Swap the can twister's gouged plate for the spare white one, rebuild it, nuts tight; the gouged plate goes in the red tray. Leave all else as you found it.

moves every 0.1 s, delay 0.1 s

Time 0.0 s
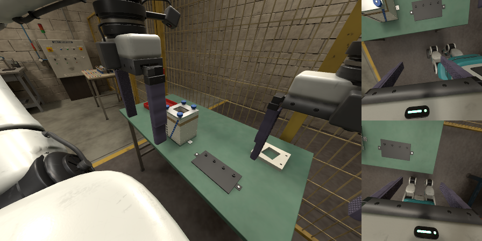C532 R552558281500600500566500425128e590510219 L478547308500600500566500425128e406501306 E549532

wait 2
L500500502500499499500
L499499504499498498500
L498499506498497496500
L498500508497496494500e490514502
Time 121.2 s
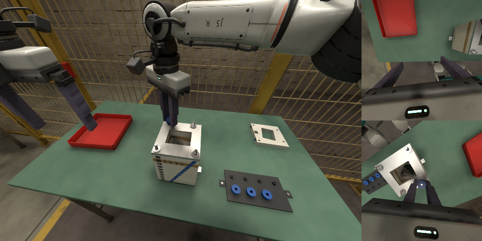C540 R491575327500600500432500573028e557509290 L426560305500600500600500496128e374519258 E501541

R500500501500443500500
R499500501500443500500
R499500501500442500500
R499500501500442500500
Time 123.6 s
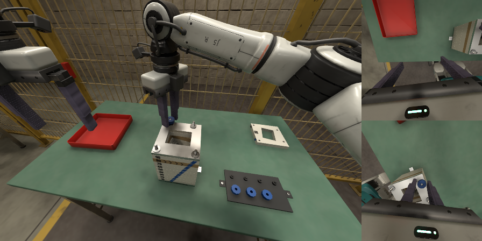C540 R491575327500600500561500579040e557525296 L426560305500600500600500496128e374519258 E501541

hold
R500500501500504500500
R500500500501524500500
R500500500501546500500
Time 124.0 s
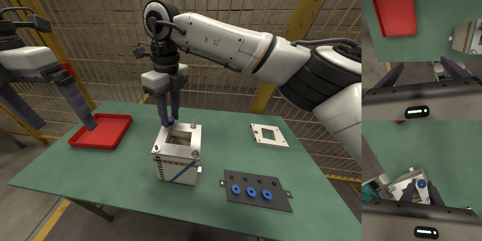C540 R491575327500600500567500574040e557525296 L426560305500600500600500496128e374519258 E501541

R500500500500556500500
R500500501499558500500
R500500500500558500500
R500500500500558500500
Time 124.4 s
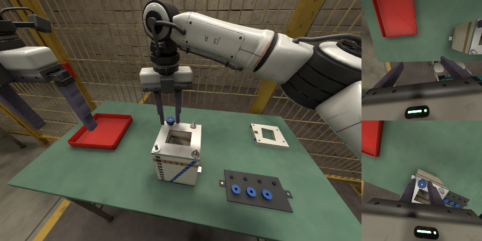C540 R491575327500600500600500501040e557524296 L426560305500600500600500496128e374519258 E501541

R500500500500558500500e501492498
R500500500500557500500
R500499500500557500500
R500500500500558500500
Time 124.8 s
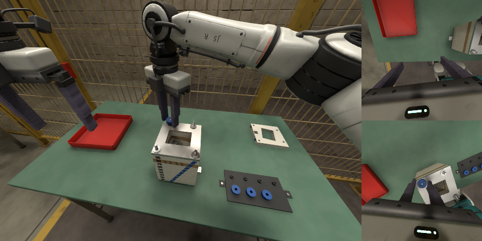C540 R491575327500600500565500424040e557521295 L426560305500600500600500496128e374519258 E501541

R500500500500558500500
R500500500500557500500
R500500500500557500500
R500500500501558500500
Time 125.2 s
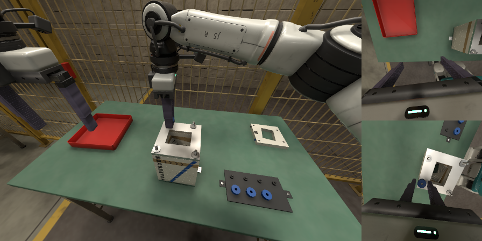C540 R491575327500600500484500401040e557519294 L426560305500600500600500496128e374519258 E501541

R500500500501558500500
R500500500500558500500
R500500500500557501500e500490496
R500500500500557500500
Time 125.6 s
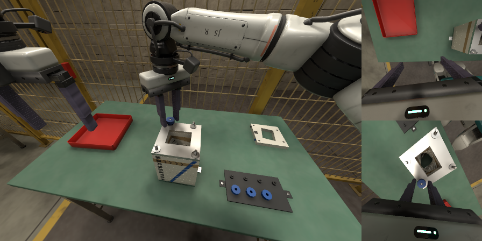C540 R491575327500600500414500449040e557517294 L426560305500600500600500496128e374519258 E501541

R500499500500558500500
R500499500500558500500
R500500500500557500500
R500500500500557500500
